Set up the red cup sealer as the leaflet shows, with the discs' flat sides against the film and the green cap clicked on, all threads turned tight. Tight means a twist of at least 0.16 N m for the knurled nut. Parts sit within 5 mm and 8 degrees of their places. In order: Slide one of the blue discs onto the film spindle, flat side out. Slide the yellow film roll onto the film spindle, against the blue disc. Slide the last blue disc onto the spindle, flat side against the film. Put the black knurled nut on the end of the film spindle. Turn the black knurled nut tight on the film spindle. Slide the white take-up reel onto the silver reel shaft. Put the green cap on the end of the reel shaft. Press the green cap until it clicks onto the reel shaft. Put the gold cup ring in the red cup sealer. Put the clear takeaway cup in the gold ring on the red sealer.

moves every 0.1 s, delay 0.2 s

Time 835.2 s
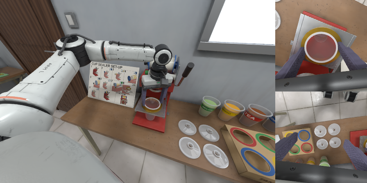C538 R583522274500600500417500556128e590474202 L520589344498600509402499480091e446518334 E534537

hold
L500496500
L500488500
L499479498
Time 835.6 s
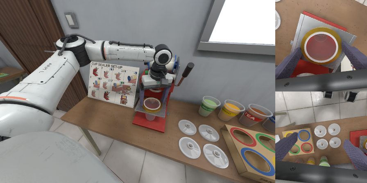C538 R583522274500600500417500556128e590474202 L520588344497600509402499480112e446518334 E534537

L498472495
L496467489
L494465481e494482494
L492467475e493481493
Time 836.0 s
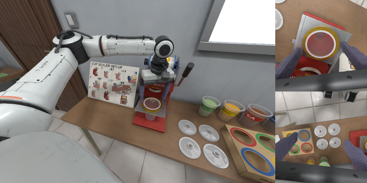C538 R583522274500600500417500556128e590474202 L519578342498600509402500480112e445513333 E534537

L490471472
L491478475
L494485482
L497492490
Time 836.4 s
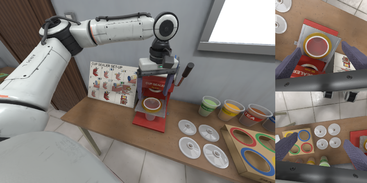C538 R583522274500600500417500556128e590474202 L515564331498600509402500480112e442506330 E534537

L499497496
hold
hold
hold
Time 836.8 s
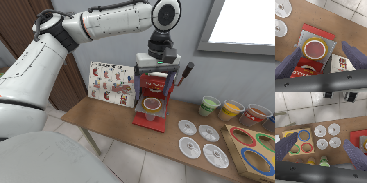C538 R583522274500600500417500556128e590474202 L514561327498600509402500480112e442505330 E534537

hold
hold
hold
hold
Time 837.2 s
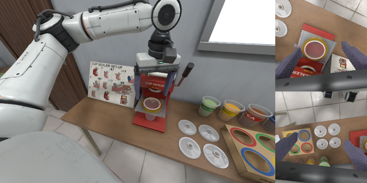C538 R583522274500600500417500556128e590474202 L514561327498600509402499479112e442505330 E534537

hold
hold
hold
hold
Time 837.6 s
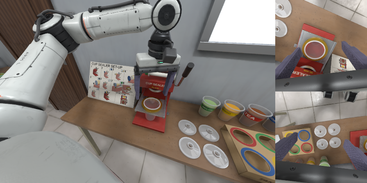C538 R583522274500600500417500556128e590474202 L514561327498600509402499479112e442505330 E534537

done
